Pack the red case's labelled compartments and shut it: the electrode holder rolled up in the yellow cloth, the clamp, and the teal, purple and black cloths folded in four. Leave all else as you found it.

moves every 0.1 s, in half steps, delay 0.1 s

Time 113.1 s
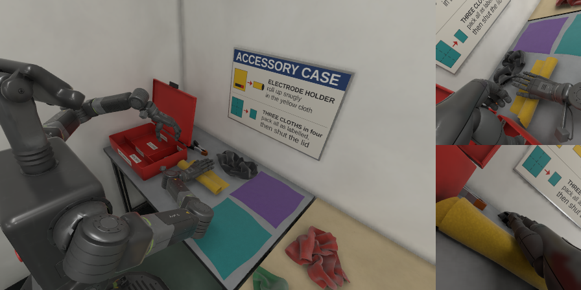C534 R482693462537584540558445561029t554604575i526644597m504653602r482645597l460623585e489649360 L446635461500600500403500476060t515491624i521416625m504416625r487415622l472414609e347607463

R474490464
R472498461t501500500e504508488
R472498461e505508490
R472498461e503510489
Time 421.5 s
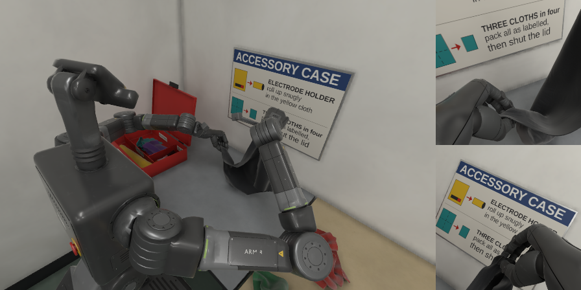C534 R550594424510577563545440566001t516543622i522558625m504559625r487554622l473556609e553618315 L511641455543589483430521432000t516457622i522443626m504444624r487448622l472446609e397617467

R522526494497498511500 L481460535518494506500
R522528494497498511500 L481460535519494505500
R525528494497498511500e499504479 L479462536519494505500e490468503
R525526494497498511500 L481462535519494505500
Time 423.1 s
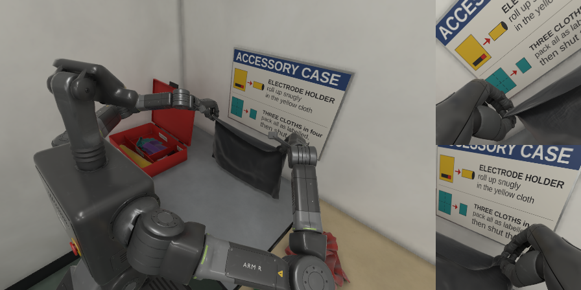C534 R567616421485580559555457572001t516543622i522558625m504559625r487554622l473556609e551623306 L498615482530591530436542436000t516457622i522444625m504444624r487448622l472446609e392601469

hold
hold
hold
hold
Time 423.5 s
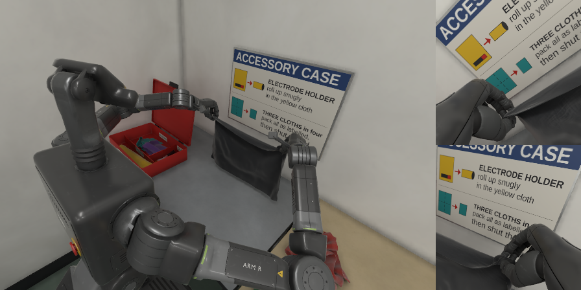C534 R567615421485580559555457572001t516543622i522558625m504559625r487554622l473556609e551623306 L498615482530591530436542436000t516457622i522444625m504444624r487448622l472446609e392601469

R496496500
hold
hold
hold
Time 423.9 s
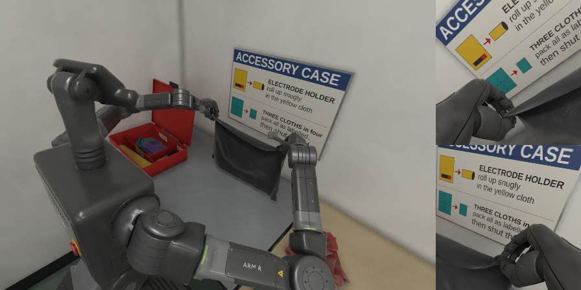C534 R567615421485580559555457572001t516543622i522558625m504559625r487554622l473556609e551623306 L498615482530591530436542436000t516457622i522444625m504444624r487448622l472446609e392601469

hold
hold
hold
hold
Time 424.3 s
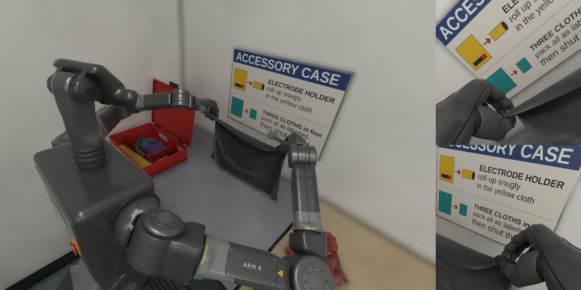C534 R567615421485580559555457572001t516543622i522558625m504559625r487554622l473556609e551623306 L498615482530591530436542436000t516457622i522444625m504444624r487448622l472446609e392601469

hold
hold
hold
hold
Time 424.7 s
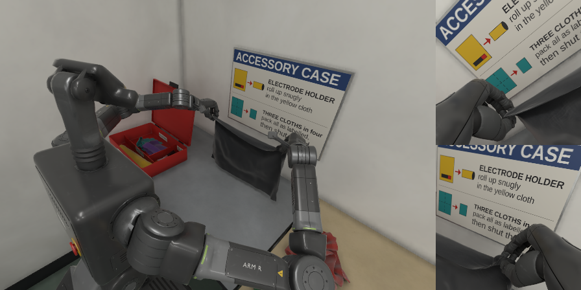C534 R567615421485580559555457572001t516543622i522558625m504559625r487554622l473556609e551623306 L498615482530591530436542436000t516457622i522444625m504444624r487448622l472446609e392601469

hold
hold
R504500507498500501500 L503500505
R510504513 L510502513498500501500
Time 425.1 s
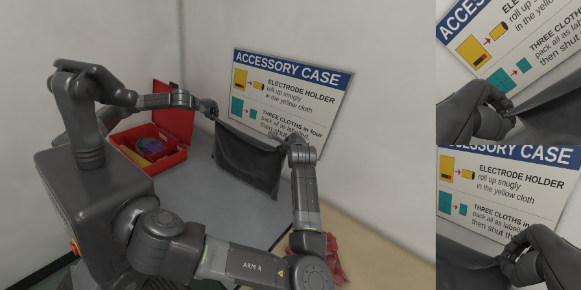C534 R567615421485580559555457572001t516543622i522558625m504559625r487554622l473556609e551623306 L498615482530591530436542436000t516457622i522444625m504444624r487448622l472446609e392601469

R518508522497500502500 L516508523497500502500e518494499
R523510526495500503500 L521510527495500503500
R523512526495500503500 L521514527496500505500
R518518522495500503500 L518518522496502505500
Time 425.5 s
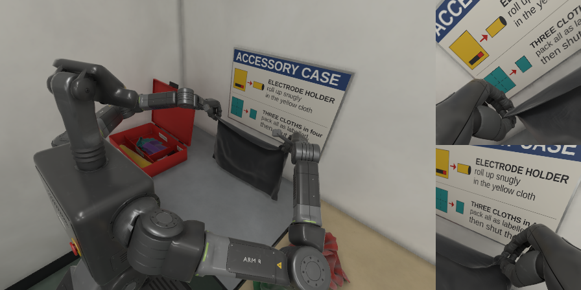C534 R572618427483581556556461573001t516543622i522558625m504559625r487554622l473556609e551624313 L503618488527592527435539435000t516457622i522444625m504444624r487448622l472446609e396601468

R510524513495500503500 L509526511498502504500
R501530502495502503500 L498532501497500502500
R492536491495502503500 L489536490497498502500
R486540485497500502500 L485538486496500505500
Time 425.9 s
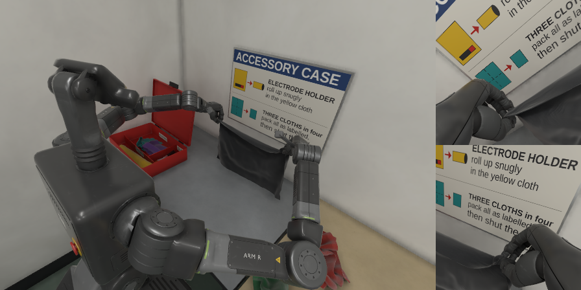C534 R573625428481583553557466575001t516543622i522558625m504559625r487554622l473556609e551625314 L504625488525594525433535434000t516457622i522444625m504444624r487448622l472446609e397603468

R481540481497500502500 L481538481496500505500
R479536477495500503500 L480538479
R477532477 L478534476497500502500
R476532475497500502500 L476532475495500503500e484506500
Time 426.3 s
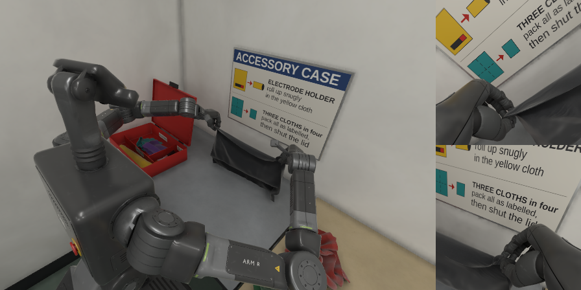C534 R569633423480584550558469575001t516543622i522558625m504559625r487554622l473556609e550628308 L500633484523595522433532433000t516457622i522444625m504444624r487448622l472446609e394607469

R475530473497500502500 L475530473496500505500
R475530471496500505500 L474528472498500504500
R474530472e495500465 L474532472498500504500
R475530473497498502500 L475532473497500502500
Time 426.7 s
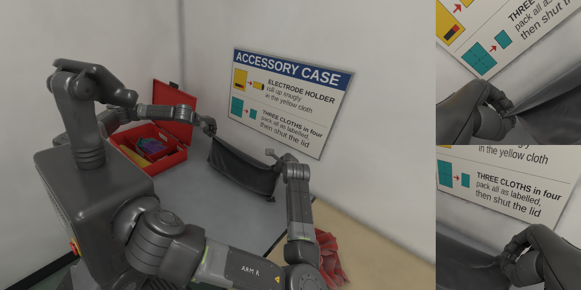C534 R564640418478585549558472576001t516543622i522558625m504559625r487554622l473556609e549629301 L495640478520596520432528433000t516457622i522444625m504444624r487448622l472446609e390609469

R475530473497498502500 L476530472497500502500
R474532472495500503500 L475530473498500504500
R475530471 L474530472498500504500
R475530473497500502500 L474530472497500502500
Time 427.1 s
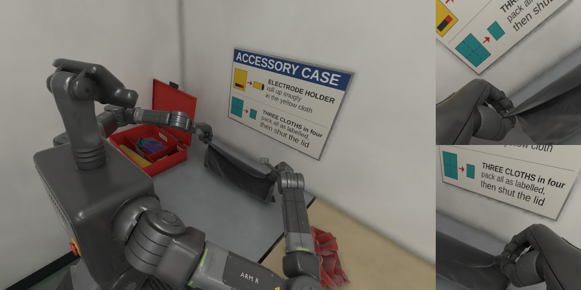C534 R560646413477585546559474577001t516543622i522558625m504559625r487554622l473556609e548630296 L490646474518597518431526432000t516457622i522444625m504444624r487448622l472446609e388611468

R475530473495500503500 L475530473495500503500
R475530473 L475530473496500505500
R474528472497500502500 L474528472
R472526470496500505500 L472528470498500504500e486506499
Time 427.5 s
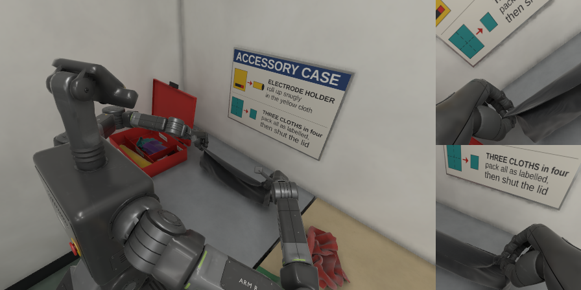C534 R555653407475586544559477577001t516543622i522558625m504559625r487554622l473556609e546630290 L485653468516597516431523432000t516457622i522444625m504444624r487448622l472446609e385614468

R471524468 L472524470497500502500
R471524468497498502500 L472524470495500503500
R471524468495498503500 L471524468496500505500
R471522468495500503500 L471522468498500504500
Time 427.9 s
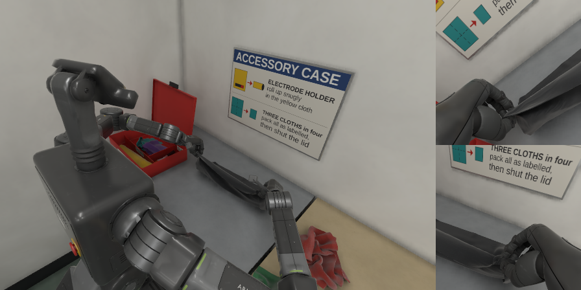C534 R549659400473587542559481578001t516543622i522558625m504559625r487554622l473556609e544628282 L479659460514598513430519431000t516457622i522444625m504444624r487448622l472446609e381617467

R470524469495500503500 L470522469498500504500
R470524469497500502500 L470524469495500503500
R470524469497500502500 L471524468495500503500
R471522468495500503500 L471524468498500504500
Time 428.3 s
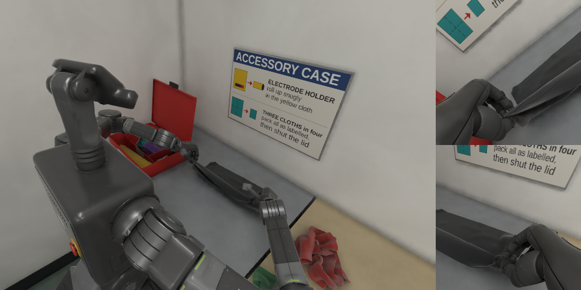C534 R544664394471587540560484578001t516543622i522558625m504559625r487554622l473556609e542627278 L474664455512599511430516430000t516457622i522444625m504444624r487448622l472446609e379619467

R471522468496500505500 L471524468498500504500e492506498
R471524468498500504500 L472524470496500505500
R471524468497500502500 L472524470
R472524470495500503500 L471524468496500505500
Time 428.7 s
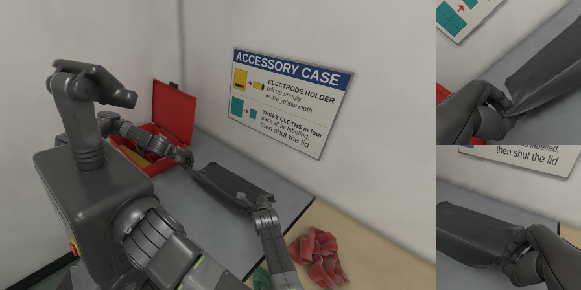C534 R538669387469587538560487579001t516543622i522558625m504559625r487554622l473556609e540623272 L468669448509599509430513430000t516457622i522444625m504444624r487448622l472446609e377620466

R474522472 L474522472
R475522473497500502500 L476520475497500502500
R480516479497498502500 L480516479497500502500
R486510485 L485512483
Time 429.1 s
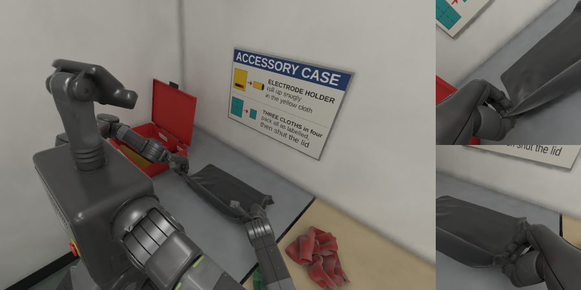C534 R532674381468588535560491579001t516543622i522558625m504559625r487554622l473556609e538620267 L463674442507600506429509430000t516457622i522444625m504444624r487448622l472446609e375624465

R493504492498500501500
R496502498 L496502498
hold
hold
hold
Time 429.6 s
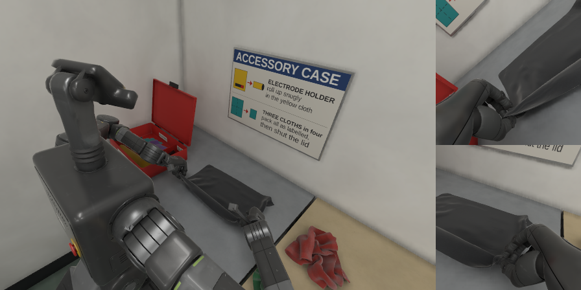C534 R531675380467588534560492579001t516543622i522558625m504559625r487554622l473556609e538619267 L462675441506600506429509430000t516457622i522444625m504444624r487448622l472446609e375625465

hold
hold
R501500502 L499500503
hold
L499498503
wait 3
R503494505498500501500 L503496505498500501500
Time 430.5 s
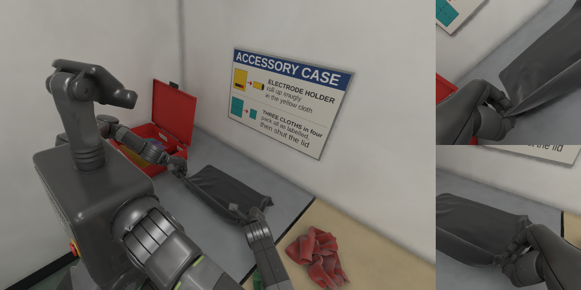C534 R531676380467588534560492579001t516543622i522558625m504559625r487554622l473556609e538619267 L462675441506600506429509430000t516457622i522444625m504444624r487448622l472446609e374625465

R508488509496500500500 L508490509498500504500
R512484516494500501500 L514484515494500506500
R516480518490500503500 L516482518492500507500
R518478522489500504500 L518480522492502507500e514474508
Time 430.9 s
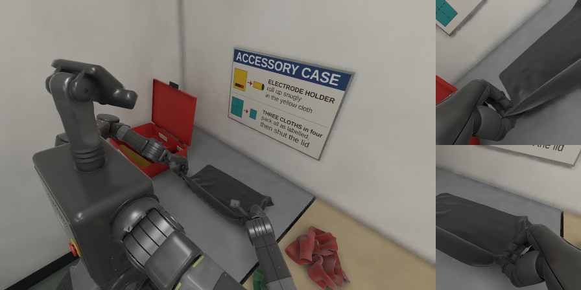C534 R533673382466589531560495580001t516543622i522558625m504559625r487554622l473556609e539622270 L463673443503600503429505430000t516457622i522444625m504444624r487448622l472446609e376622465

R517476525488500503500 L521476523492502507500
R517476525489500502500 L522476524491500508500
R519476524490500503500 L522478524491500508500
R522480524489500504500 L520484525492500510500
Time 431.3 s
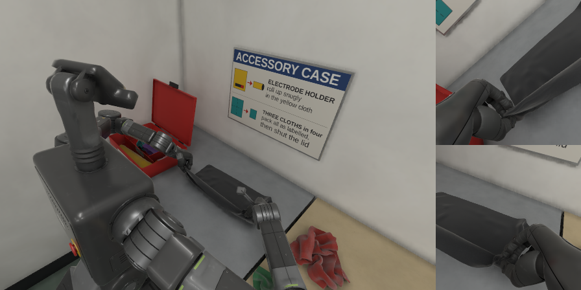C534 R536669386464590525560502580001t516543622i522558625m504559625r487554622l473556609e542625275 L467669447498600498429498430000t516457622i522444625m504444624r487448622l472446609e379618467

R521484527486500504500 L523488526492500510500
R522492529486500504500 L524494528491500508500
R522498529486500504500 L524496528491500508500
R525498529487500506500e513508553 L523498530492500510500
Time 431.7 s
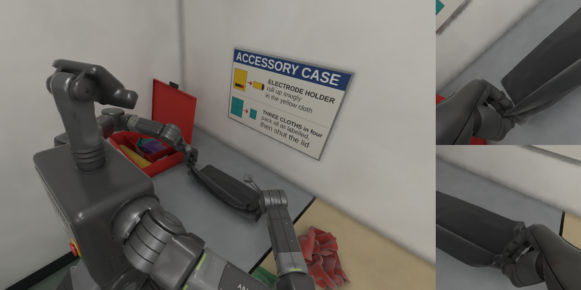C534 R542667392461591515560513579001t516543622i522558625m504559625r487554622l473556609e545630288 L472667453491599491429487431000t516457622i522444625m504444624r487448622l472446609e385616468

R525498529487500506500 L524500528490500511500
R525498529488500503500 L524500528489500509500
R522500529486500504500 L524500528491500508500
R522500529486498504500 L523500530492500510500
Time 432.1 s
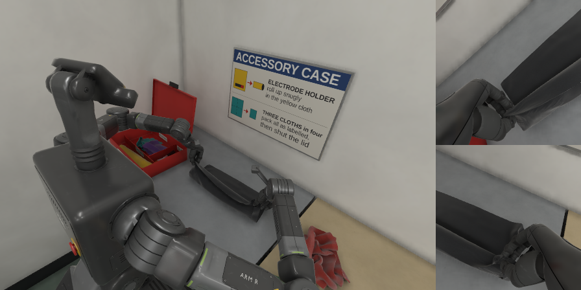C534 R547667398457590507559522577001t516543622i522558625m504559625r487554622l473556609e547632299 L478667459484597483430477432000t516457622i522444625m504444624r487448622l472446609e391615468

R521502527486498504500 L524504528492500510500
R520506525486498504500 L522508524491500508500
R520512525486500504500t501513495 L522512524489500509500
R521514527486500504500 L520516525490500511500
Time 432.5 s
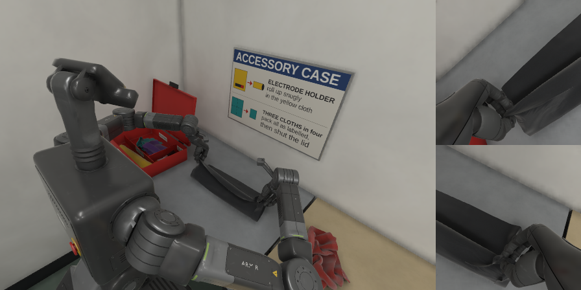C534 R551668403454589498557531576001t516543622i522558625m504559625r487554622l473556609e548632308 L482668464478595478432469434000t516456622i522444625m504444624r487448622l472446609e397615467

R520516525486498504500 L520516525490500511500
R520516525487498506500i499490497 L519518524490500511500l500501500
R520518525486498504500m500495499r500499500 L521518523490500511500r500501500
R519520524484498505500i499490496 L521520523492500510500m500501500
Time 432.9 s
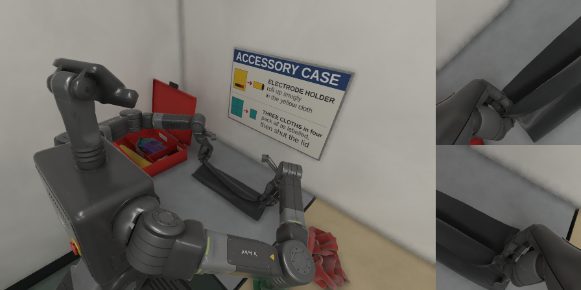C534 R556672408451586488555541572001t516543622i522558625m504559625r487554622l473556609e548632320 L486672469470591470435458437000t515455622i522444625m504447623r487448622l472446609e405616466

R519520524486498504500i499490496m500495498l500499500 L519520524492498510500
R518520522486498504500t501514494m500495498r500499500 L518522522492500510500
R516522523488496503500 L517522520491500508500
R514520520488496503500 L516520518492500507500
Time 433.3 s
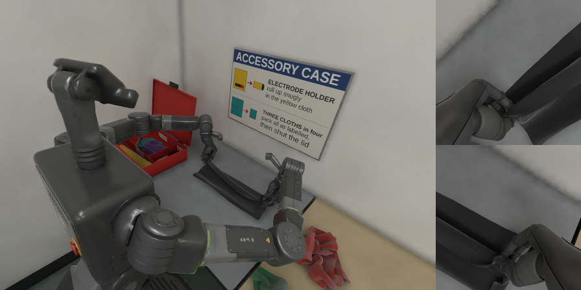C534 R560676413448583478552551568001t516542622i521557625m504558625r487553622l473555609e546631332 L491677474463586464439449440000t515455622i522444625m504448623r487449622l472447609e415618463

R513520518489498502500 L513518518492500507500
R511514514491498501500 L510516513494500506500
R508510509494498501500 L508512509498500504500
R502504503 L503506505499500503500
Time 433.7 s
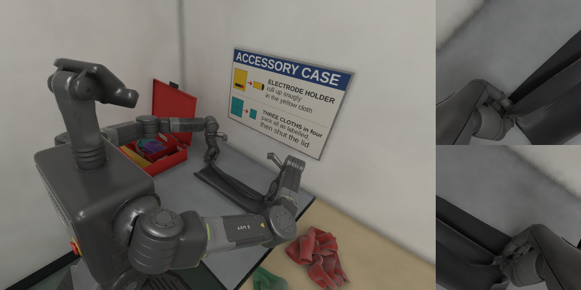C534 R563681417447579470549558565001t516542622i521557625m504558625r487552622l473555609e543628345 L494681477459581459442442443000t515455622i522444625m504448623r487449622l472447609e425619458

hold
hold
R499498498
hold
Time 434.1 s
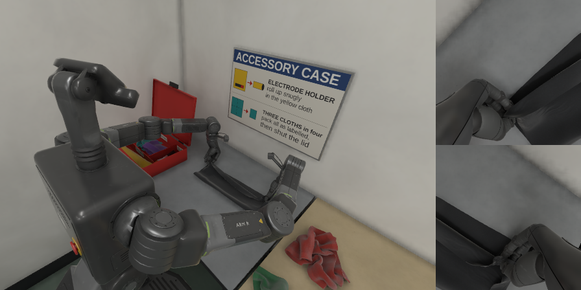C534 R563682417446579469549559565001t516542622i521557625m504558625r487552622l473555609e543628345 L494682478458581459442441443000t515455622i522444625m504448623r487449622l472447609e426619457

hold
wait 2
R496496498 L498496497
L497496495
R496496498
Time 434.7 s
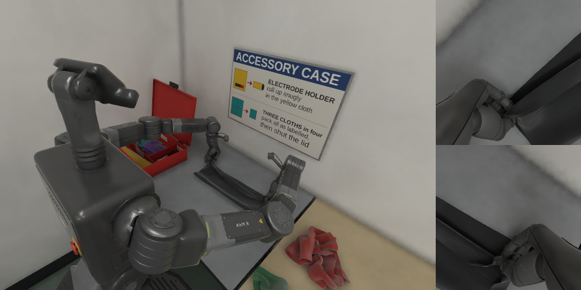C534 R563682417446579469549558565001t516542622i521557625m504558625r487552622l473555609e543628345 L494682478458581459442441443000t515455622i522444625m504448623r487449622l472447609e426619458

hold
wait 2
Rt501512495i499492497m500496498r500502500l500501500 Lt502490496i498509496m500499500r500498500l500498500
Rt500500499i499500499m500502499r500508500l499507500 Lt501502500i499500499m500493502r500491500l500493500
Rt499487501i500509500m500509500r500511500l499514500 Lt500516502i499491500m500486502r500487500l500488500
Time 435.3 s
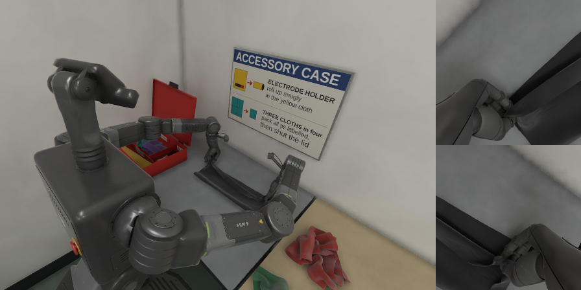C534 R563681417446579469549559565001t516542622i521558625m504558625r487555622l472556609e543628345 L494682477458581459442441443000t515455622i521443625m504446623r487446622l472445609e426619458

Rt499482502i500511500m500511500r500514500l500511500 Lt500521503i500488500m500485502r500484500l500486500
Rt499483502i500511501m500509501l500508500 Lt500519502i500488500m500487501l500491500
Rt500492501i500505500r500506500l501506500 Lt500509501i500494500m500494501l501492500
Lm500499500
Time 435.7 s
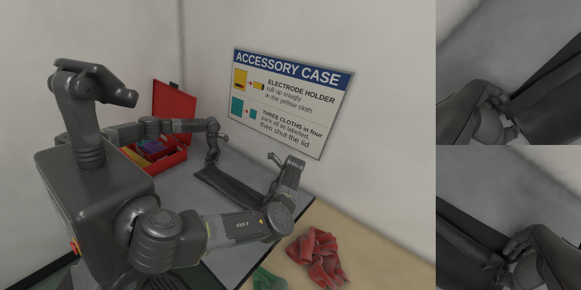C534 R563681417446579469549559565030t515525624i521569625m504569625r487569622l472569609e543628345 L494682477458581459442441443031t515476624i521430625m504430625r487431622l472431610e426619458

Rr500501500 Ll500497500
Li500501500
Lt500499500
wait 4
R502498503 L500496504
R507496508501500497500t500499500r500501500 L506496510501500497500t500501500i500499500m500499500r500499500
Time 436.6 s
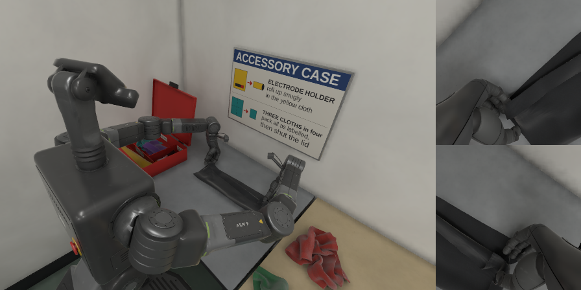C534 R563681417446579469549559565030t515524624i521569625m504570625r487570622l473572609e543628345 L494682478458581459442441443030t515476624i521431625m504431625r487430622l472428610e426619458

R512496516 L514494515502500496500
R517496520501498495500i500501500l500501500 L517494520504500495500l500499500
R519494524503498493500 L519494524505500497500
R519492524505498492500t500498500i500502500m500502500r500502500l500502500 L519492524504500495500t500502500i500498500m500498500r500498500l500498500
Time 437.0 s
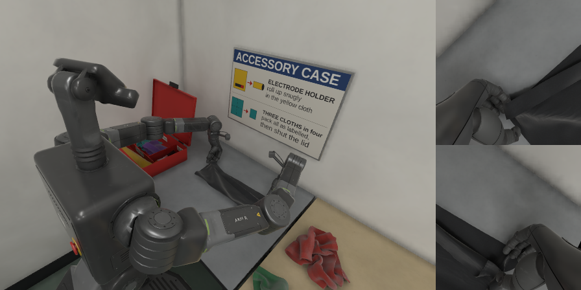C534 R567681421449581470550556566031t515524624i521570625m504570625r487570622l473573609e540625352 L498681482460583460441444442031t515476624i521430625m504430625r487430622l472427610e431618455

R517486520505498490500 L517484520508500490500
R515478517510496485500t500497500i500503500m500503500r500503500l500503500 L513478518512500488500t500502500i500497500m500498500r500498500l500498500
R510470517512496481500 L512472516515500486500t500502500m500498500r500498500l500498500e479486515
R508468514514496480500t500497500i500503500m500503500r500502500l500503500 L510470513516500484500t500503500i500498500m500498500r500498500l500497500e474484523
